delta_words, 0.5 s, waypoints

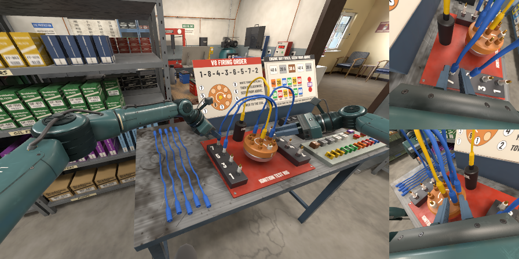R 345 317 460, -80 50 33, 37 -1 93, 23. L 94 346 484, 66 71 25, 34 1 -94, 23. Base. Camera 1344, 0 55 83, 100 0 0

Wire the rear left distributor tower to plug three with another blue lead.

R right 57 up 43 near 39 tipnear 3 cw 1 tipright 7 L left 63 up 49 near 19 tipnear 2 cw 3 tipleft 4 B500500500
